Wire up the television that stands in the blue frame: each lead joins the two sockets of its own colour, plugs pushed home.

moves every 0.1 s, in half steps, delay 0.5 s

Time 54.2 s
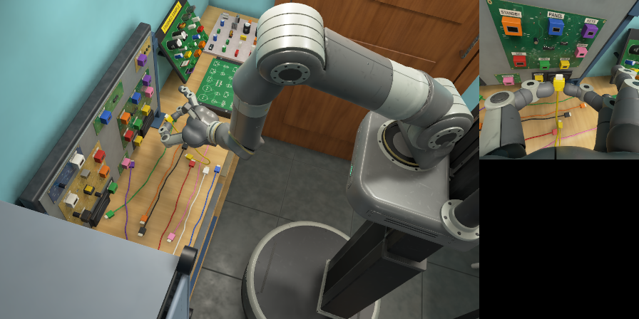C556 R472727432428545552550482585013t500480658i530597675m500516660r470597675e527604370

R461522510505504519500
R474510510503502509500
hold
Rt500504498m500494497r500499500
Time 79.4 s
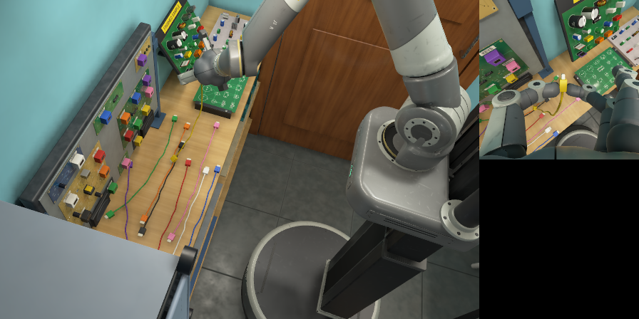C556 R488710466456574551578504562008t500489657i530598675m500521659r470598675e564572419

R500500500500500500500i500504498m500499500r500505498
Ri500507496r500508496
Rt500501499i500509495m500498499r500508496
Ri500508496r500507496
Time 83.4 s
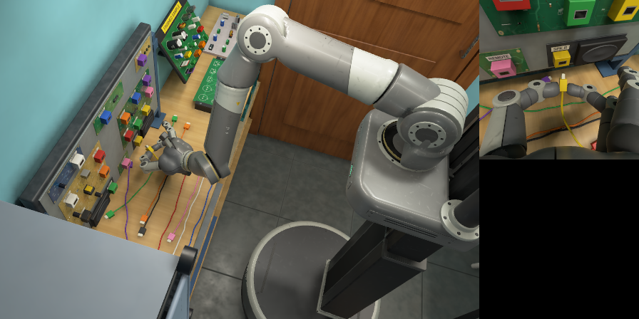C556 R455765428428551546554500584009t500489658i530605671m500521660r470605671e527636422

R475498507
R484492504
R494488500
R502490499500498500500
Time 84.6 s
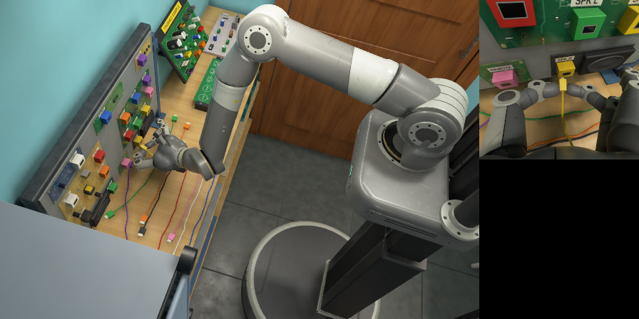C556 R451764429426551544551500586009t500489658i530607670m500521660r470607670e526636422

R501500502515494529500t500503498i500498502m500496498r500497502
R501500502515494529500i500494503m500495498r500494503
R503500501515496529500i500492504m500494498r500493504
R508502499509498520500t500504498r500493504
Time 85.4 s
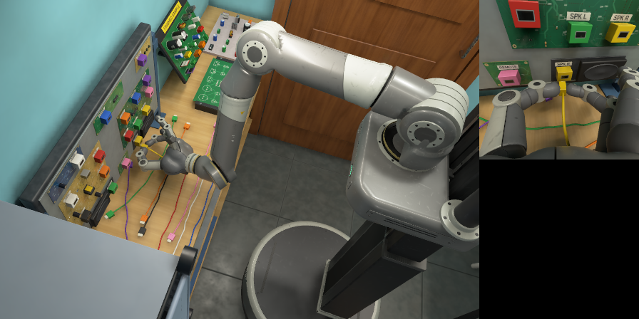C556 R451761430413524543544500590008t500490657i530603672m500521659r470603672e528649426

Ri500508496r500508496
R502500499t500502499i500508496m500496498r500509496
R512500498504498499500t500505497i500505497m500492496
R526498495508498499500t500508495i500501500m500486493r500501500
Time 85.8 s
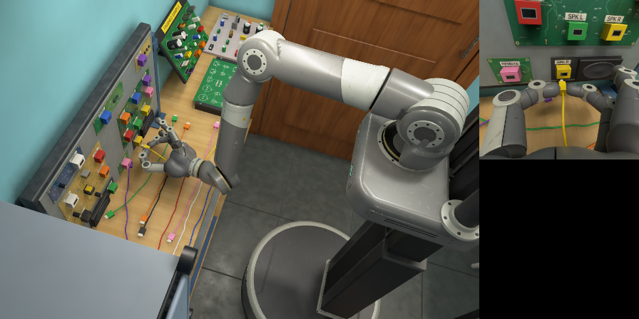C556 R453761429411517543543500590008t500490657i530597675m500521660r470597675e529656427

R539492496518498498500t500509495i500495502m500485493r500494503
R550488497528496496500i500493504
R553484500536492493500t500510494m500483492r500494503
R551482500544492492500t500512492i500495503m500480489r500494503
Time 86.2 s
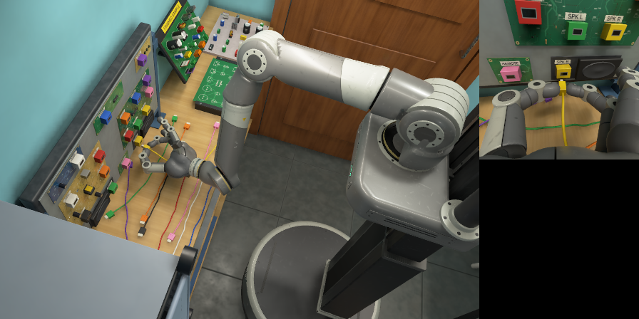C556 R453762429411517543543500590008t500489657i530603672m500521660r470603672e529656427

R541484502548492491500t500514491i500496502m500477487
R531490504551494488500t500516489m500474485r500496502
R514492503554498485500t500518487m500472482e486504473
R503498501555500482500t500519487i500498500m500470481e479504459
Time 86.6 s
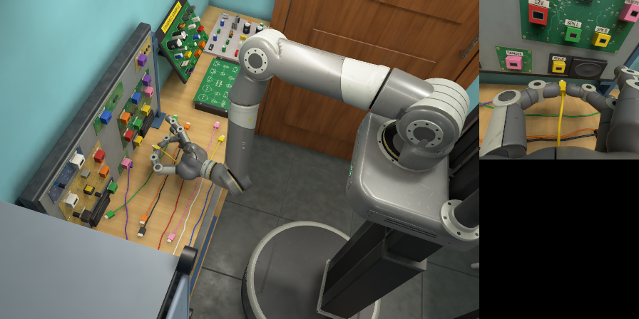C556 R463760428410513542540483590006t500490657i530600674m500520659r470601673e530657429

R487502500557504481500
R479508501559508481500i500499500r500499500
R471510502561510482500
R464514500561510482500
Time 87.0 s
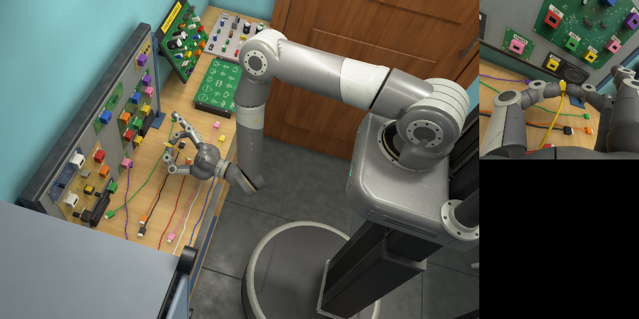C556 R471756429409506541532447579005t500491657i530596676m500519658r470596676e531657429

R460514500555510482500
R458512502548508485500
R463508503534506490500
R470506505519504495500
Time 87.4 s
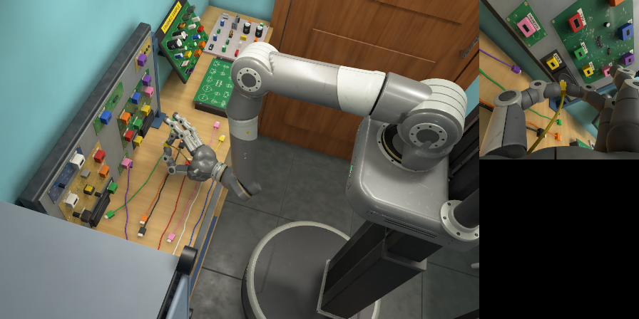C556 R468757429411500545523414546005t500491657i530594676m500520659r470595676e526660419

R482500504508502497500
Rt500517487m500471482
R500500500t500516489i500499501m500474485r500499501
R500500500500500500500t500513491i500495502m500479488r500496502
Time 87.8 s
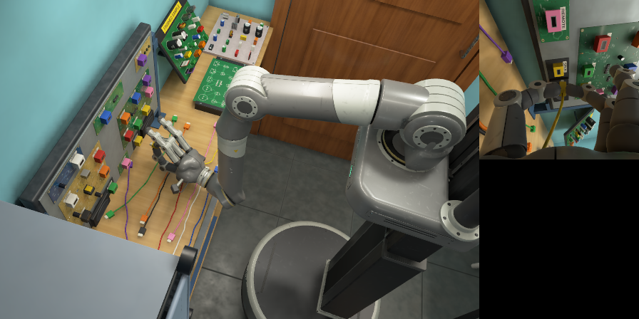C556 R459760429413491548514401506005t500491657i530595676m500520659r470594676e523667407

Rt500509494i500494503m500484492r500494503
Rt500508495i500497501m500486494r500497501
Ri500501500r500501500
R498500501498500494500
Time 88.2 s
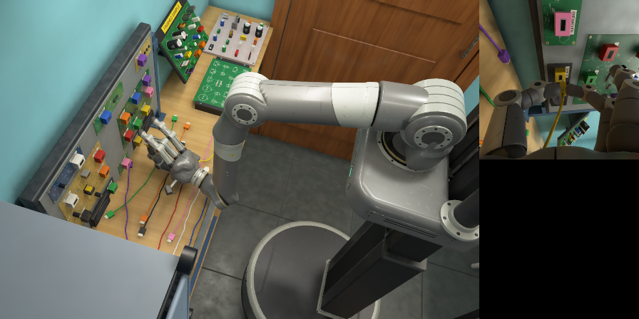C556 R456760430413489549512401499005t500491657i530595676m500520659r470594676e523669404

R494500502498502490500i500503499r500503499
R491498503500504489500
R491498503498502490500
R492500501
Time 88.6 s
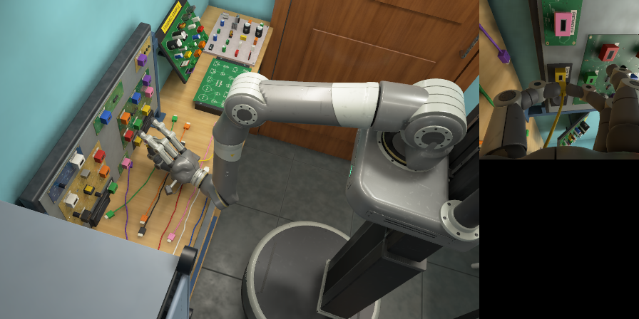C556 R456760430413489549512401499006t500491657i530590678m500520659r470590678e523669404

R492498501499500498500t500509494i500501499m500485492r500501499
R490498502t500511492m500481490
R488498502t500513491m500478488
R485498501t500515489m500475485
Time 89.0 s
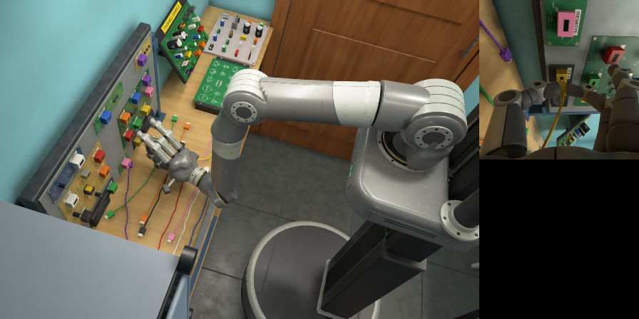C556 R454760431414495550505400500006t500491657i530593677m500520659r470593677e522665402

R484498502t500517488m500473483
R481498501t500518487m500470481
R477498502
R474496503
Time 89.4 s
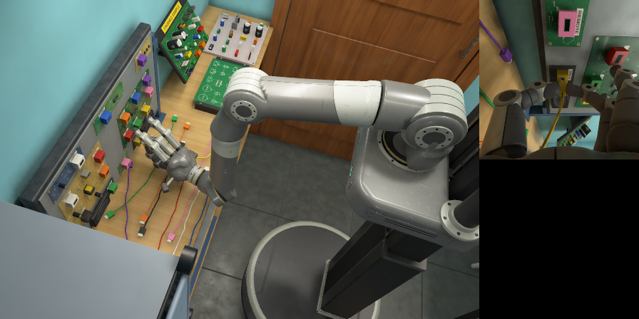C556 R453760431414497550504400501006t500491657i530595676m500520659r470594677e521664402

R472496504
R468496505
R464496507
R465498504
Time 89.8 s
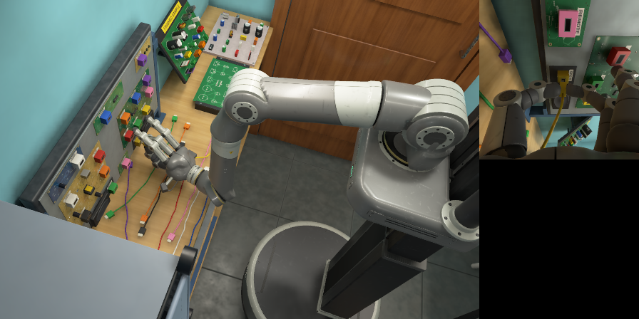C556 R453760432414496550505400501006t500491656i530597675m500520658r470594676e521665402

R474498499
R470498500
R468496501
R469496503
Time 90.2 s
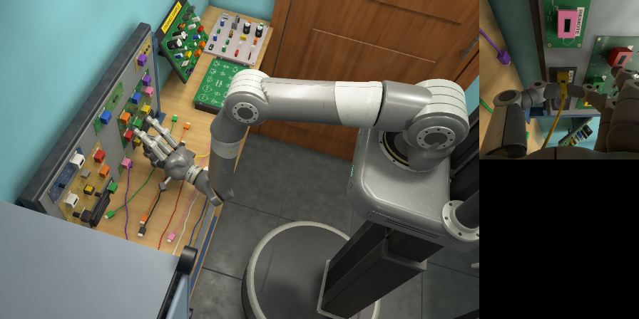C556 R451760432414496551506400502006t500491656i530597675m500520658r470594676e522665402

R471496502
R484496497t500515491m500470484
R498496494
R500498494
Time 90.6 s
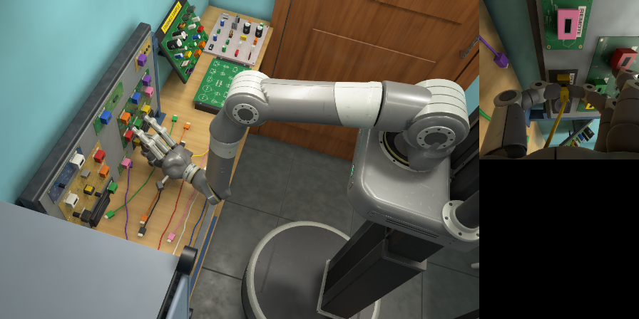C556 R449760433414495550507400502004t500493654i530598674m500520656r470594676e522666402

R497498492
hold
hold
R505498490
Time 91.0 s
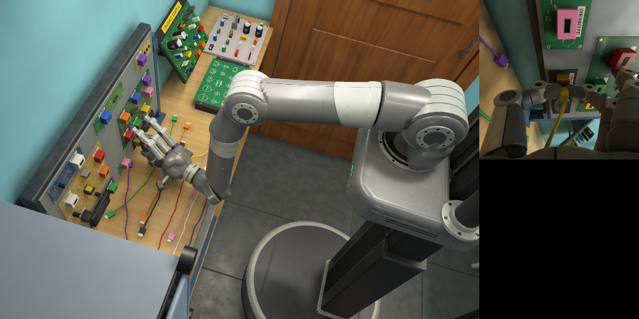C556 R450760433414496550506400502004t500493654i530597675m500520657r470594676e522666402

R514498486
R523500481
R527500475505498496500t500516489m500469481
R526502465502482489500
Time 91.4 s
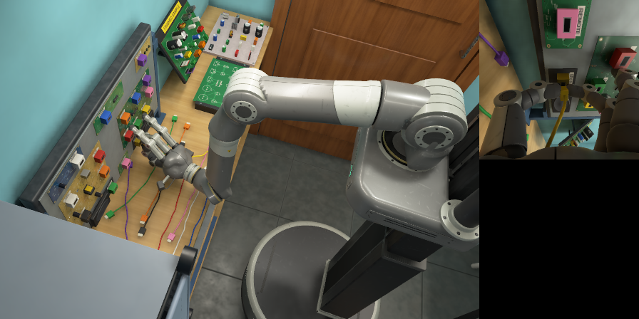C556 R450760433414497551505400502005t500492655i530597675m500520658r470594676e521664402

R520504461499468481500
R515502458497460475500t500515491m500472484
R513504455497458474500t500516489m500469481
R514504452495458474500
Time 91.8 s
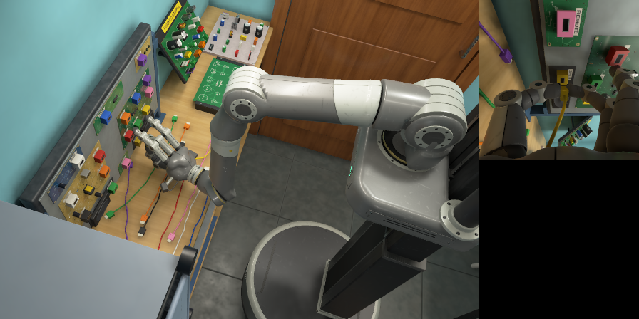C556 R454760430414498550503400502005t500492655i530594676m500520658r470594676e521663402

R514504452494458472500e493452462
R513506455497458474500e492462456
R513510455499456475500
R517518458504456475500t500515490m500472484
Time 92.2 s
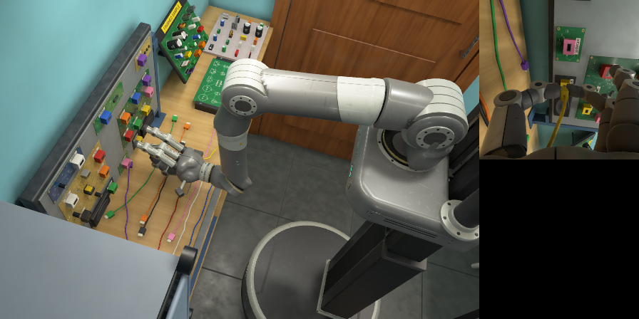C556 R458761421405512528488401502005t500492655i530594676m500520658r470594676e519655399

R520524461506456476500t500517489m500470481
R522526460508456476500
R522528460509456478500e499510451
R522528460509456478500e500512453
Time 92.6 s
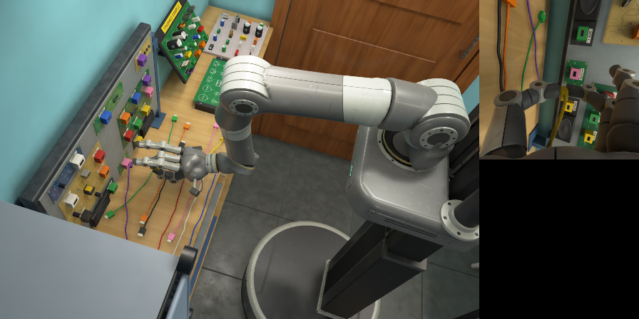C556 R461763409405532496468405497005t500492655i530594676m500520658r470594676e518646391

R520526463509458478500e502514459
R516522469508464482500
R514518474505472485500
R508510486504484492500t500515490m500471483
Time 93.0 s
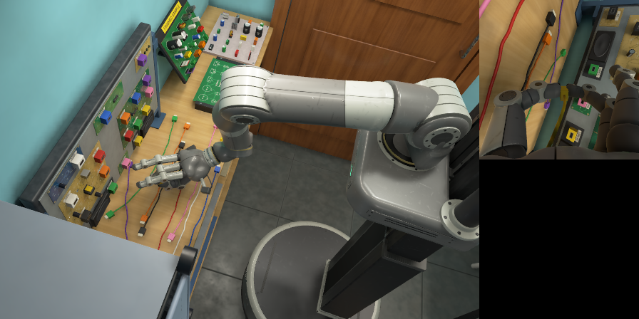C556 R466769400419549468456413479005t500492655i530594676m500520658r470594676e517644383

R503502497t500514491i500499501m500474485r500499500
Rt500511494i500495502m500479489r500495502
Rt500508496i500494503m500483493r500494502
Rt500506497i500497501m500486494r500498501
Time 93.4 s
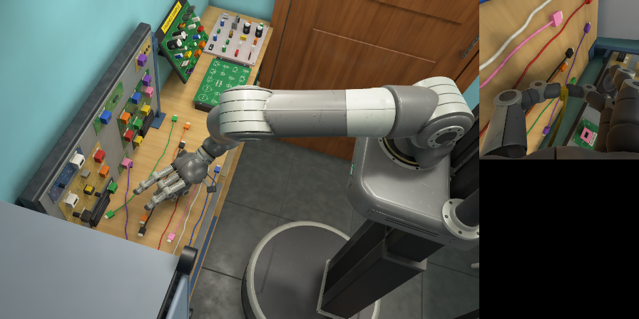C556 R471775391440562450452422459005t500492655i530594676m500520658r470594676e518647374

Rt500507496i500501500r500502500
Rt500504498m500491496r500502499
Rt500501499i500501500m500498499r500499500
Rt500499500i500499500m500501500
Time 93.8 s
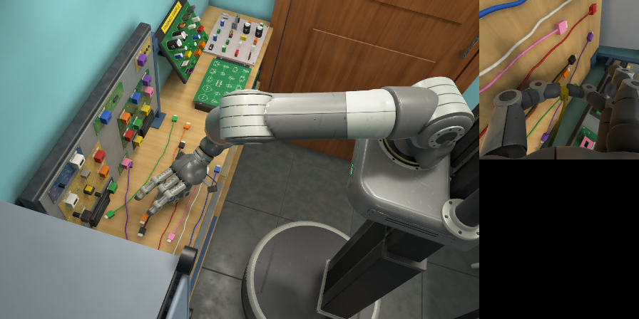C556 R472775390443564448453423456005t500492655i530593677m500520658r470593677e518648372

Rt500498500m500502500
Rt500497500m500503500
Rt500490501i500506497m500505499r500506498
Rt500484501i500520490m500507500r500517492
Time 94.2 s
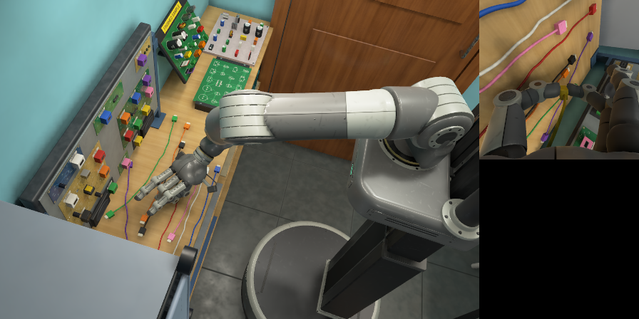C556 R472775390443564448453423457006t500491656i530592678m500521659r470591678e518648372

Rt500486501i500521489m500504500r500525487
Ri500522487m500500501r500520488
Rt500496500i500517488m500496501r500516489
Ri500512491r500512491
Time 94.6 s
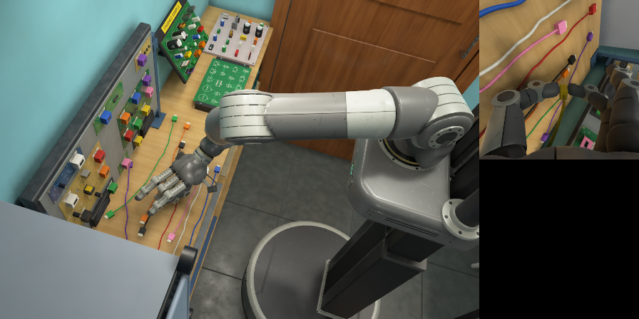C556 R472775390443564448453423457012t500488657i530590678m500524660r470590678e518648372

Ri500507494r500509493
R501500497i500504497
R507498491
R513496484r500502498
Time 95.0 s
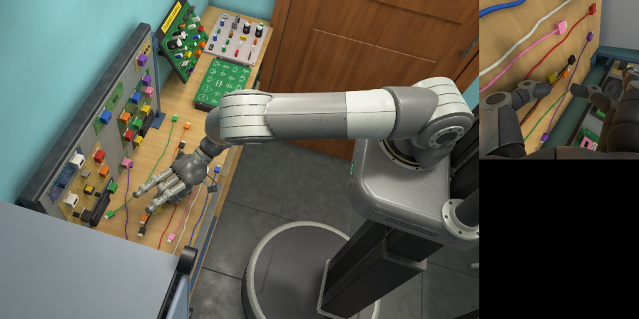C556 R472775390443564448453423457030t500474658i530614665m500528660r470613666e518648372

R518494480
R518490480
R517484481r500504496
R515478484
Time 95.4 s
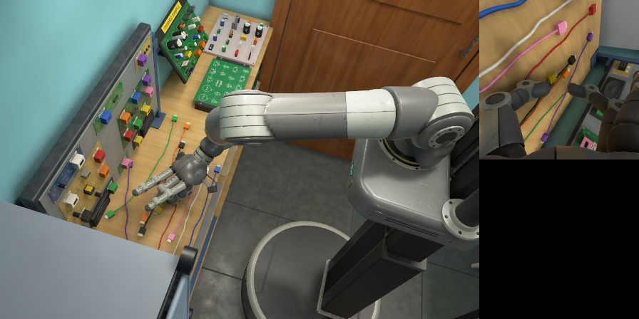C556 R472775390443564448453423457028t500473658i530624657m500525660r470622659e518648372

R512468487499500498500
R509462490e504466482
R506468493
R504476494
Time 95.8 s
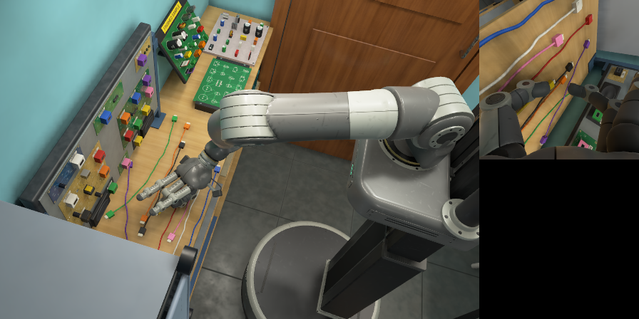C556 R476773386443564449453423456028t500473658i530625657m500525660r470622660e518646370

hold
hold
hold
hold
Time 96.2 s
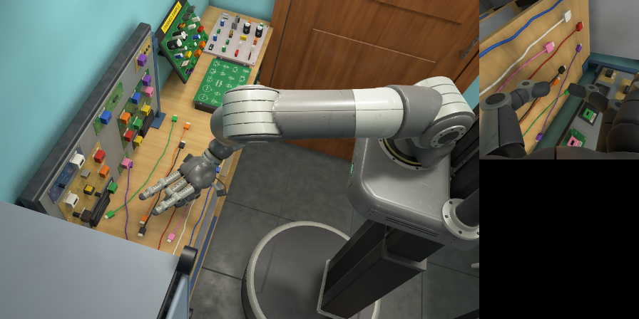C556 R478766383444565449452424457028t500473658i530625657m500525660r470622659e519639366

R504500499505514496500t500501500m500498499r500502498
R507500495511528490500t500503499i500498501m500495498r500501499
R511500490516536486500t500501500i500499500m500497499r500502498e526464414
R515500488519542482500t500504498i500496503m500493497r500500499e538462395
R517502489521540477500t500500501i500502498m500502501r500505496
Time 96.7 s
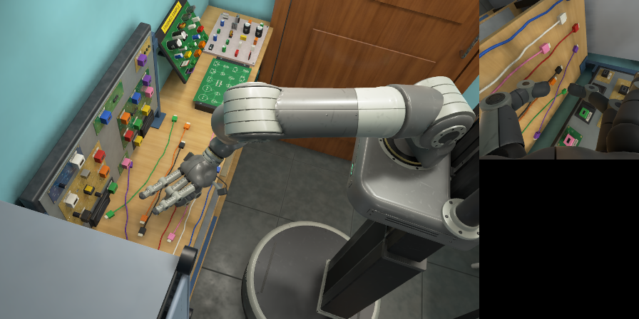C556 R479764382444565448452424457028t500473658i530625657m500525660r470622659e519636365

R518502491521538475500r500505496
R516500492521534475500t500499501i500503498r500505496
R514500491521530475500r500504496
R512502491519528476500
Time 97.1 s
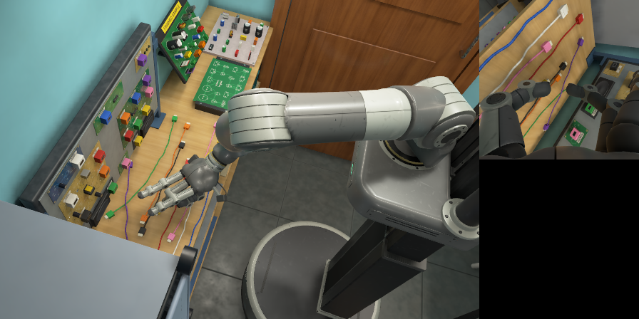C556 R480765382440572463440430461023t500475657i530623658m500521659r470621661e522631355

R508502493515526477500
R505502496513524476500r500504497
R504502499511524477500
R499502503509524478500r500503497
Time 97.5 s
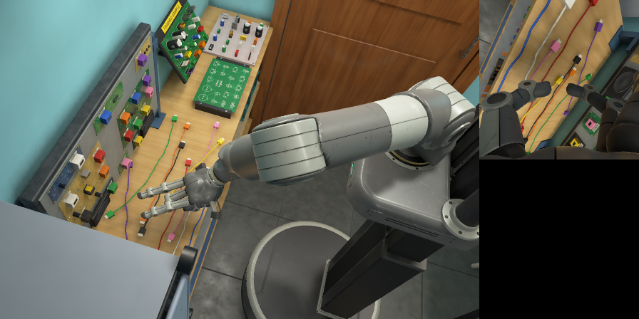C556 R484765380448585491419448473024t500475658i530624657m500522660r470623658e532623336

R494502502505522479500
R486500507500520483500
R483500511499520485500
R476502515493520486500e471502625
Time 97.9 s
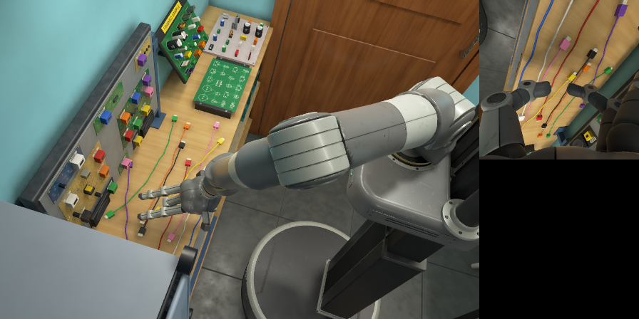C556 R486766379462592509408463484025t500475658i530625657m500523660r470622660e536615333

R463506522487524488500e475514629
R455510529481526490500e481526622
R447516534478526493500e484540614
R444522533477526496500
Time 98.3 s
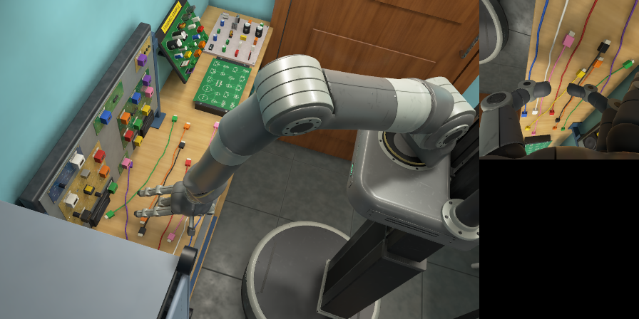C556 R485767380481596519402480501025t500475658i530625657m500523660r470625657e529607354

R458526526482520498500
R476526517489512500500
R491516505
hold
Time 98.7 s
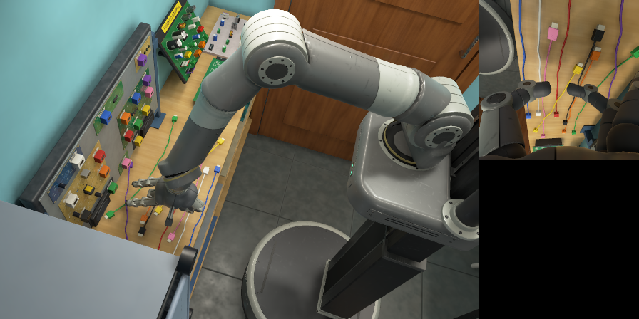C556 R478768385493599514402491520025t500475658i530625657m500523660r470625657e524610380

hold
hold
R497512499500508500500
R495526498500516500500
